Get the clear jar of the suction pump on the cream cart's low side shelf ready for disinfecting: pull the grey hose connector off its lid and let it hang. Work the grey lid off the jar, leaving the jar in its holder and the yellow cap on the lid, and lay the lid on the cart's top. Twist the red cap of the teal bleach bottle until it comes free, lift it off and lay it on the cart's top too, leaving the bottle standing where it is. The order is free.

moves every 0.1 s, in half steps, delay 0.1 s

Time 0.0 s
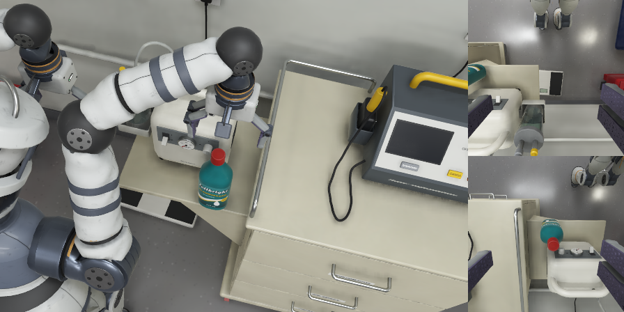C560 R513669356500600500402500522120e455643340 L429683376500600500402500522120e366648370

hold
R498492496502500500500 L500492496e496470460
R498476492e499474474 L498478494502500500500e498434408
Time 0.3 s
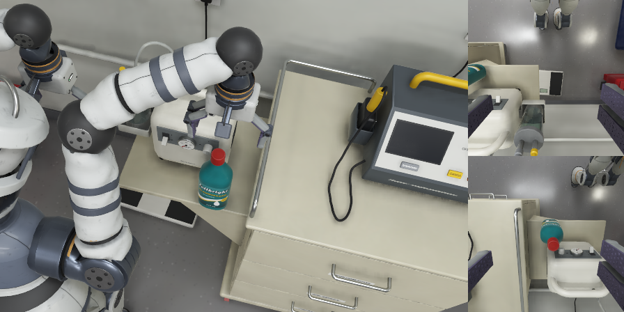C560 R513668355500600501402500522120e455643340 L429682376500600500402500522120e366646368

R498468490e502458456 L498466494e503430400
R500478500e504462458 L500476500e509454434
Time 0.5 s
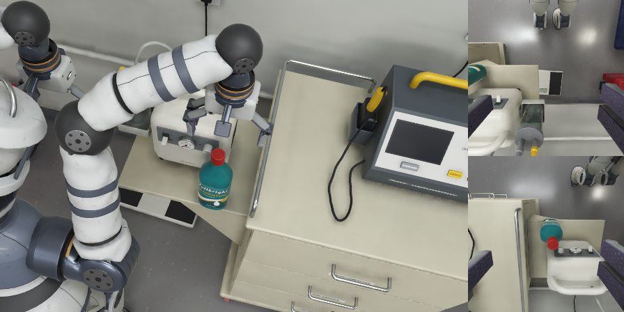C560 R512664354500600501402500522120e455638335 L429679374500600501402500522120e366638356

R503500514498500500500e507482480 L502498510498500500500e511484474
L501508512e506498496
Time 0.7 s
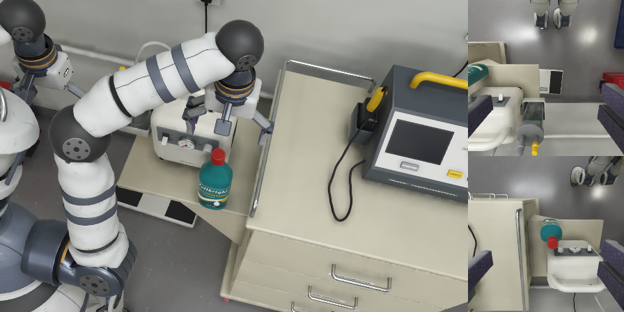C560 R513664355500600500402500522120e456635333 L429678375500600500402500522120e367636353

R502504504
hold
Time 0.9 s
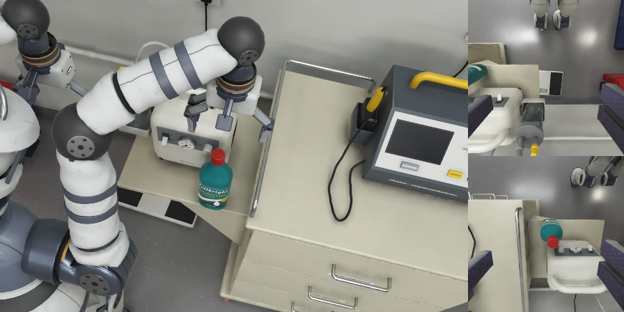C560 R513665356500600500402500522120e456636333 L430679376500600500402500522120e368636353

hold
R500504504500508500500 L508510498502504496500e494502508
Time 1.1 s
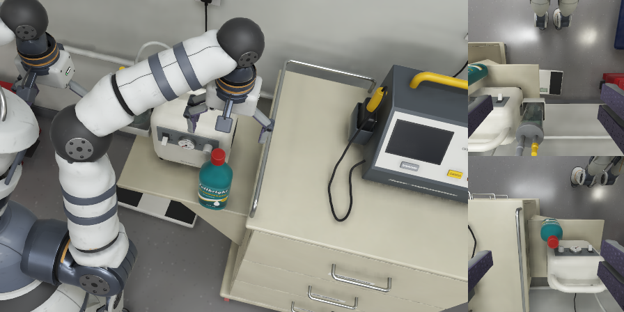C560 R513665355500600500402500522120e456636333 L429679376500600500402500522120e368636353

R500508506500520500495 L520524497506510490500e485504517
R500514508500542500500 L537544490513520481500e475508531
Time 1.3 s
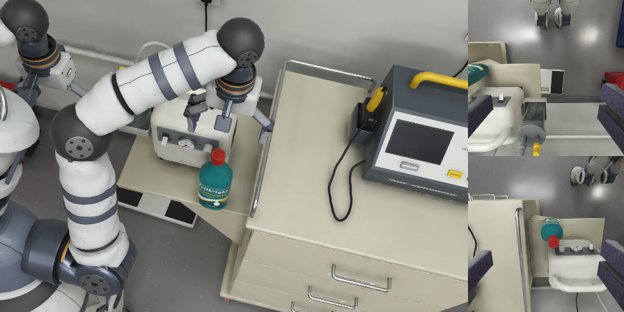C560 R513666356500600500405500532120e456636334 L432682375505600503404504527120e366637355

R500518510500562500491 L553558486517526473497e470514545
R499524516500576500500 L565572483520532467500e473524557
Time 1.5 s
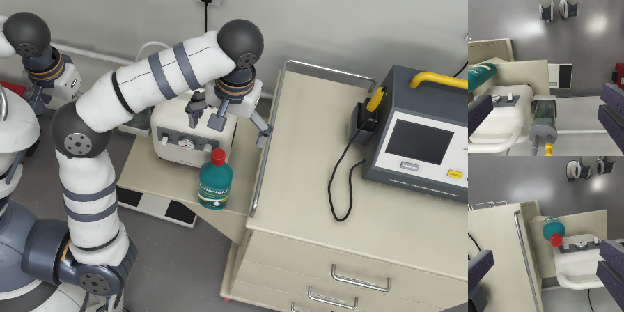C560 R513668358500600500417500555111e455638337 L439690374515598509408511537120e363638359

R499526518500584500496 L571578483522536463495e481530557
R499530518500588500500 L573580479522538463500e492528546
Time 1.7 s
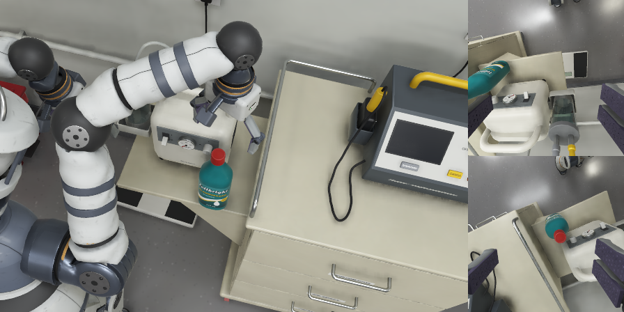C560 R513670359500600500432500573106e454640341 L444696373526596513413517547115e362641365

R499530518500588500496 L573578477522538461500e501518526
R499528516500588500500 L573578477522538461500e512508509
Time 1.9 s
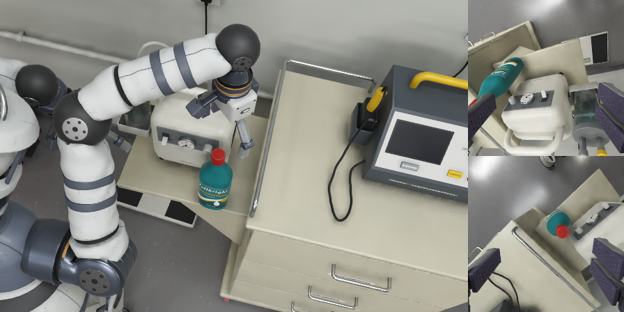C560 R513673361500600500459500591102e453643345 L452704371540590516423523560115e363643368

R499530518500586500495 L571580479522536461497e526506499
R499526516500576500500 L561570481520532465500e532508497
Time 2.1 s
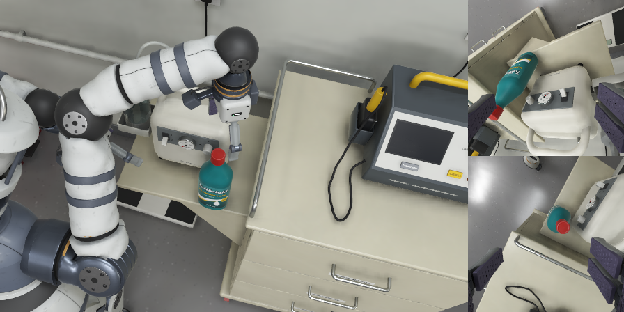C560 R513677363500600500497500600097e452646349 L461715368557581517438528573112e366644368

R499524514500568500500 L551562480517530471500e538508494
R499520512500562500496 L547558482515528475500e541524512
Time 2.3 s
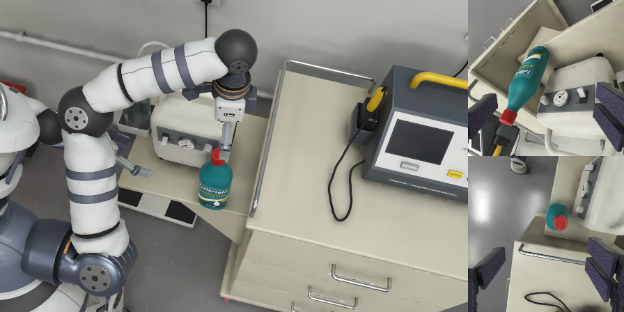C560 R513679365500600500515500599097e452649352 L466720367564575516446529579112e370645368

R500522510500564500500e496508508 L547560482515528475500e537564560
R499528512500566502500e494508508 L553564482517528473500e536610596
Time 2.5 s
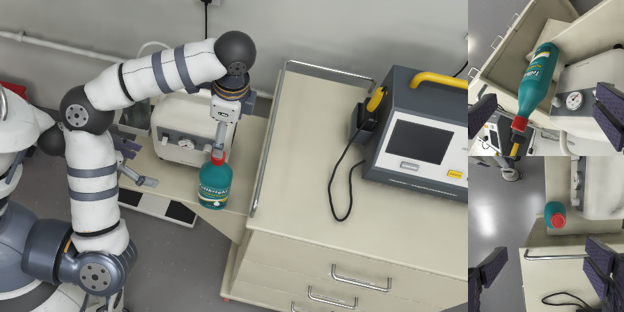C560 R513682365500600500538500592093e451650353 L470726365571569513457528586112e374651373

R497532512500570500496e492508508 L559562487520530467496e532640598
R498538510500580500500e488510509 L565568489522532463500e528668589
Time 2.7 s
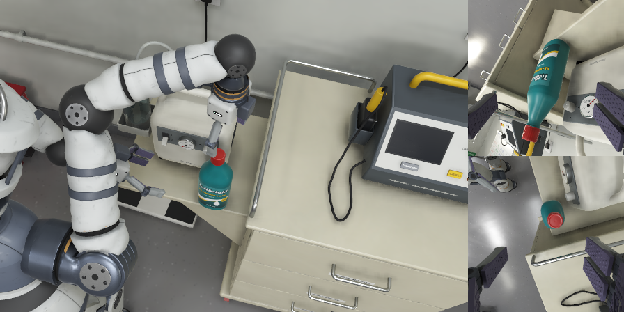C560 R512685367500600500560500580089e451651354 L477733363579560509470526592112e378664382

R498538510500578500495e488510507 L558566495520528463491e513680573
R498532508502566500500e490504502 L546554504518522467500e487698557
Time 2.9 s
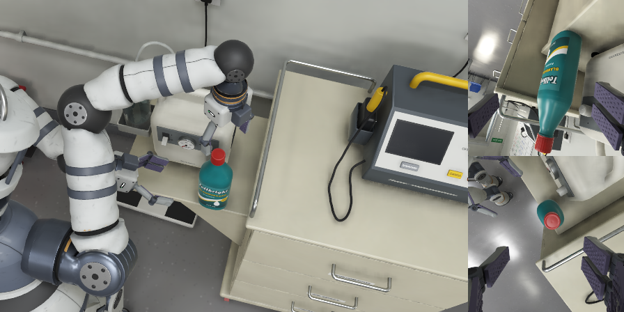C560 R512690368500600500584500554084e449652355 L484741362588547503486521597103e380683390

R498526506500552500500e490496496 L531542515517516473500e462726534
R498526504500550500496e492494494 L527542523517512475495e452744500
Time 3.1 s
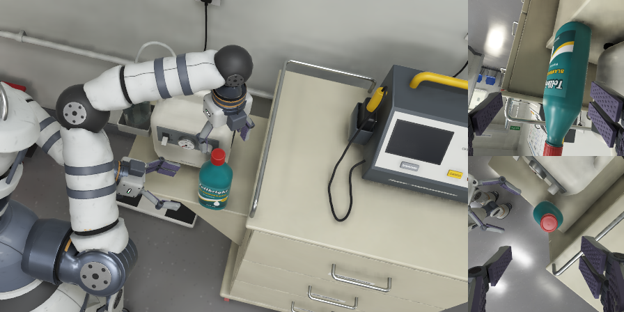C560 R512692368499600500591501541084e448652355 L487744363591541500492517598103e377704394

R498532506500564498500e490490490 L530552537519512471500e454736456
R498540508500578498495e491488488 L532560546522512467500e465690432
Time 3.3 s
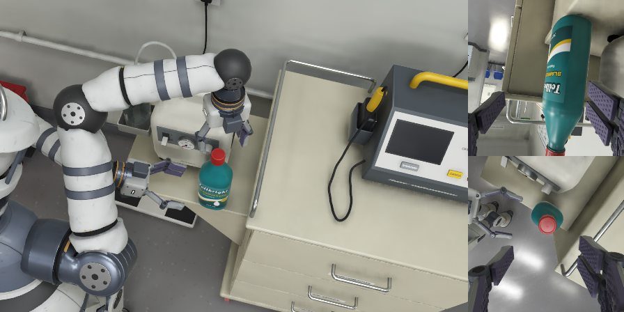C560 R512696369500600500598500520080e448651354 L490749366595532498499511599098e373728391

R498544510500586500500e495488486 L524554543519508471500e481620443
R498544510500588500497e496492492 L515536529513504479500e494562464
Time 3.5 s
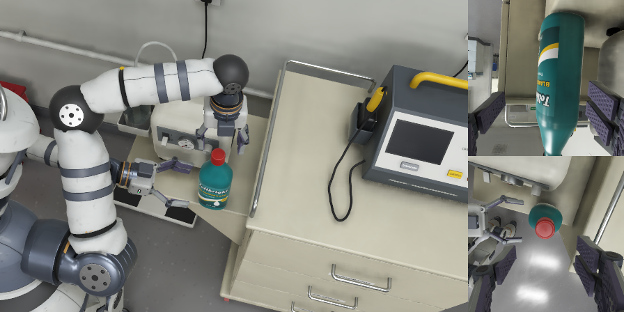C560 R511702370500600500598500481072e447650352 L493755371598521495504502600098e371740385

R500542508500584500500e496498498 L507520514507502488500e497532480
R498538508500576498500e496502500 L502508506502500496497e498514490
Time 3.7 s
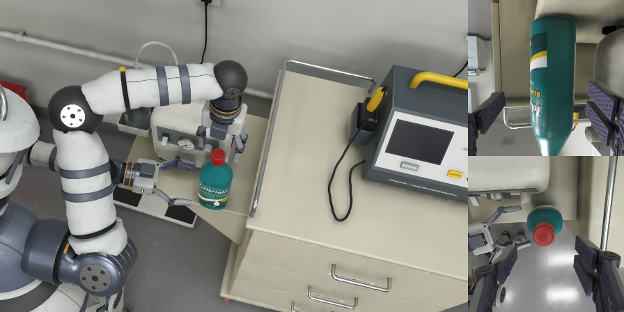C560 R511705371500600500591500458071e447650352 L494757372598517495505500600098e370743383

R498530506500558498500e498498498 Le498506496
R498518504502538500500e500496496 L500502500
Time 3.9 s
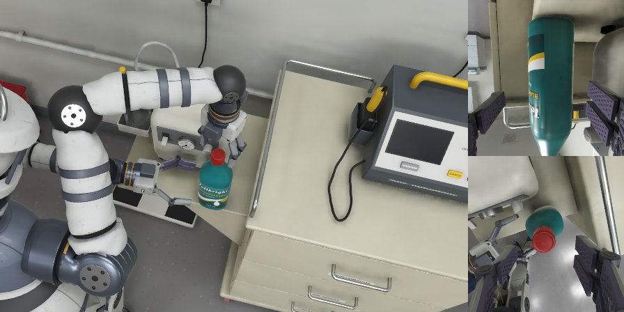C560 R511709372500600499579500439071e447650352 L494757373598517495505500600098e370744383

R500508502502520500500e502494494
hold
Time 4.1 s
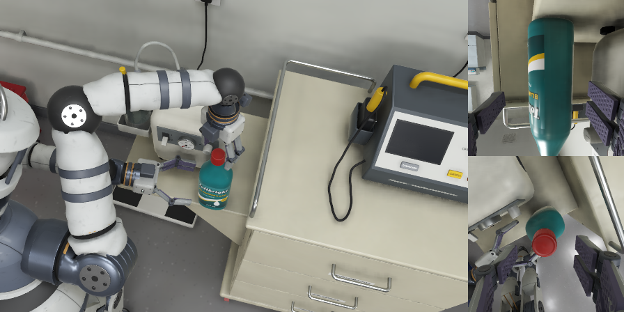C560 R511710372500600500574500432071e447649352 L494757373598517495505500600095e370744383

hold
hold
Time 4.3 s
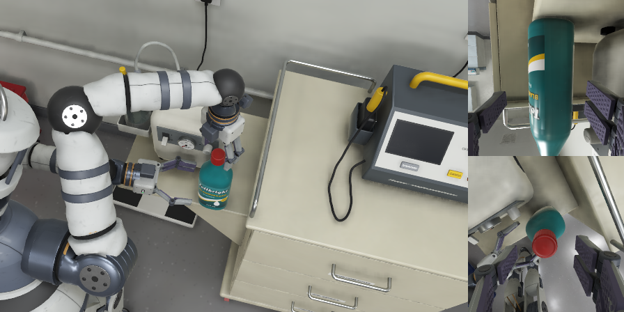C560 R511710372500600500573500432071e447649352 L494757373598517495505500600095e370744383

hold
hold
R500506500500504500500 L514506501
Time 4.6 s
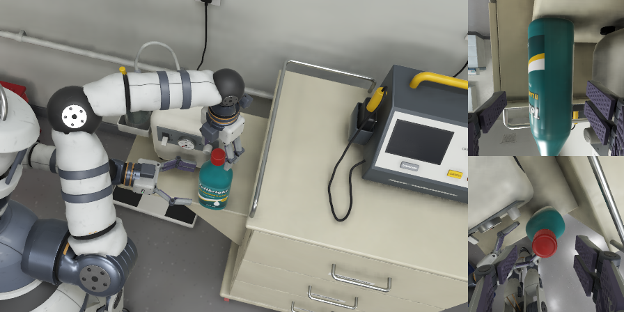C560 R511710372500600500574500432071e447649351 L494757373598517495505500600095e370744383

R500512500500508500500 L530512501
R500522502500514500500 L548516500e545506474
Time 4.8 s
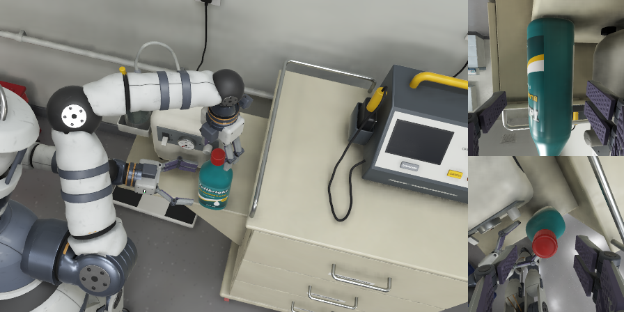C560 R511711372500600500572500430071e447650352 L497758373598517495505500600095e373744382

R500528502500520500500e500506506 L556516499
R500532502500522500500e500500500 L558514497
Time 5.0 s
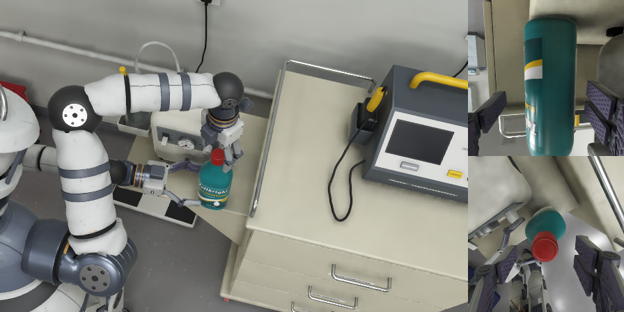C560 R511714372500600500567500425071e447651353 L503760373598517495505501600095e379744379

R500532502500522500460e502504504 L556512497502498500460
R500524500500518500460e498506506 L546506498
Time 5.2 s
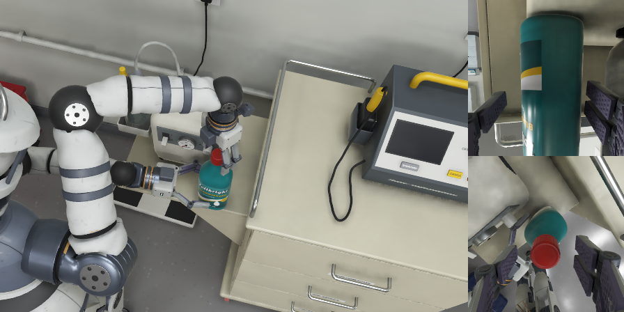C560 R511717373500600500560500420071e447651353 L509761372598517495505500600095e385742376

R498518500498512500460e498508508 L532506499
R500508502500506498500 L516500501
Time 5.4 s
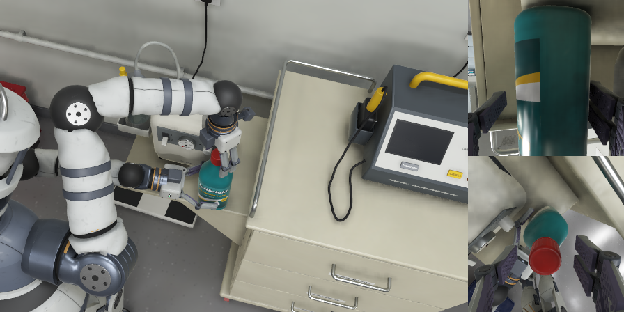C560 R511719372500600500556500417071e447652354 L513762372598517495505500600095e389741374

hold
R498500500500500500460 L500502500
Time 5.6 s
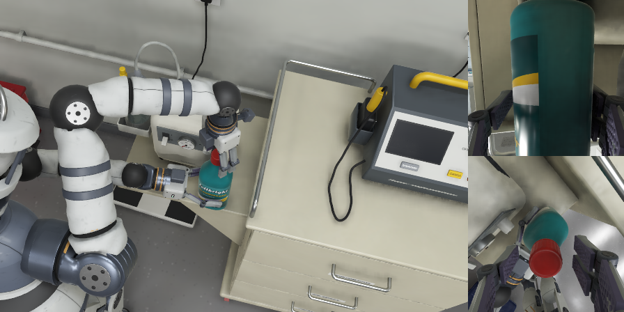C560 R511720373501600500556500417049e447652354 L513762372598517496505500600069e390740374

R498500498500500500471
hold
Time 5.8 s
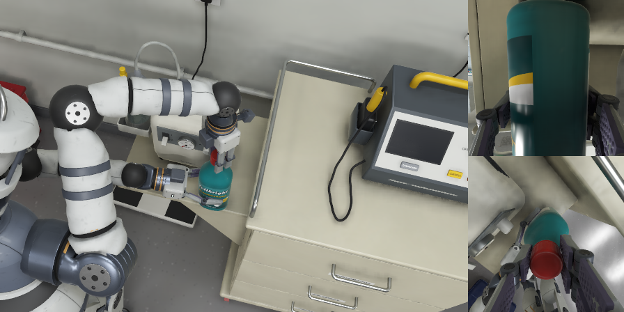C560 R511720372501600500555499417034e446652354 L513762372598517496504500600069e390741374

R500500502
R500500502
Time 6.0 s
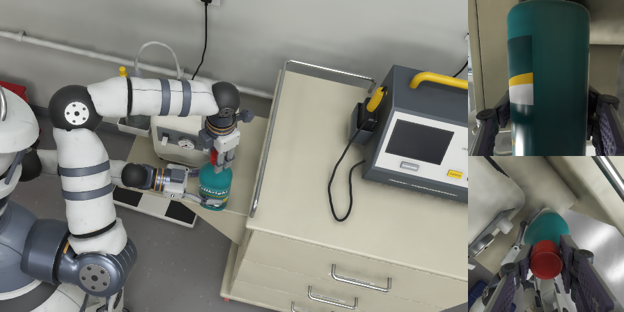C560 R511720372501600500556499417033e446652354 L513762372598517496504500600069e390741374

hold
hold
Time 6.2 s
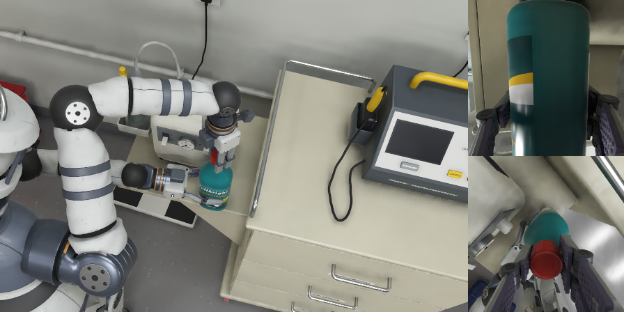C560 R511720372501600500556499417033e447652354 L513762372598517496504500600069e390741374

R498500502500486502500
R498500502500470502500
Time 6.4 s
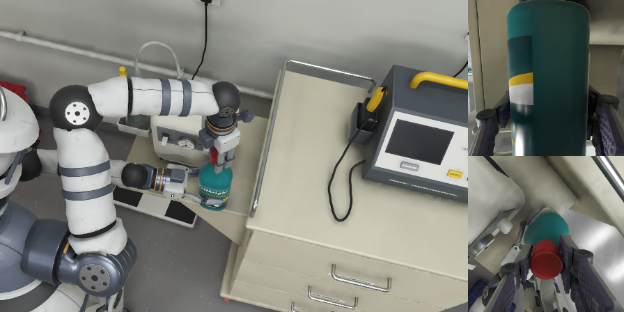C560 R511720373501600500558499418033e447652354 L513762372598517496504500600069e390741374

R498500500500450502500
R498500500500432502500
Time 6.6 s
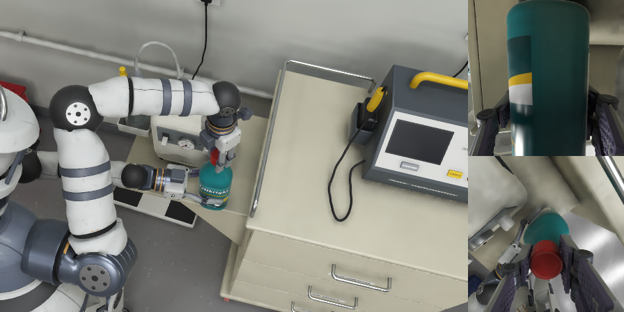C560 R511720373501600500574499432033e447650353 L513762373599517497503500600068e390742373

R498498500500412502500
R498498500500396502500
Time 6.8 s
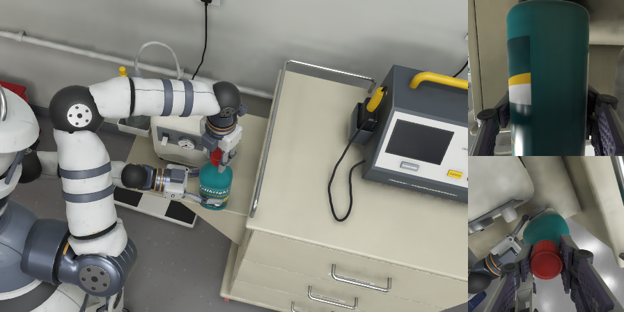C560 R511720373501600500587499452033e448648350 L513762373599517497503500600068e390742373

R500498500500392502500
R500496500500392502500
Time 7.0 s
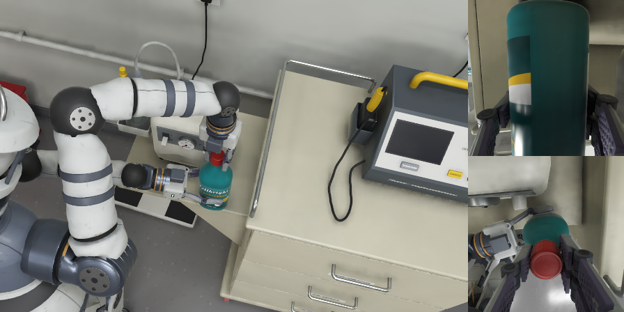C560 R511720373501600500599499489033e451645347 L513762372599517496504500600068e390741374

R500496500500394502500
R498496500500394500500
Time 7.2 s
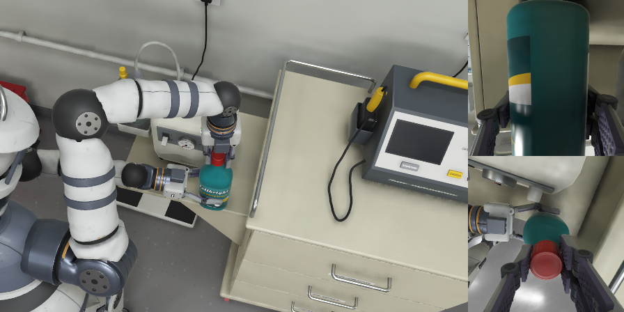C560 R511720373501600500596500528033e453642343 L513762372598517496504500600068e390741374

R500496500500394500500
R500496500500394502500
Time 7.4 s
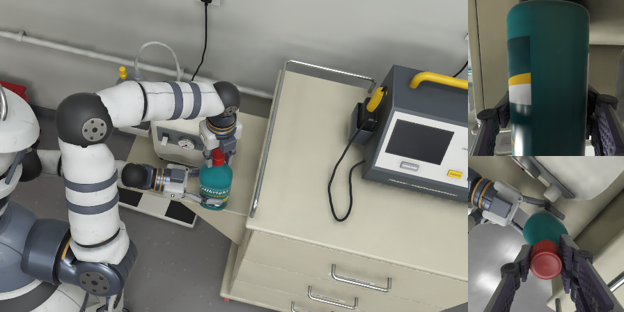C560 R511720372501600500572500569033e456639340 L513762372599517496504500600068e390741374

R500496500500394502500e532482465
R500496500500394500500e519490479
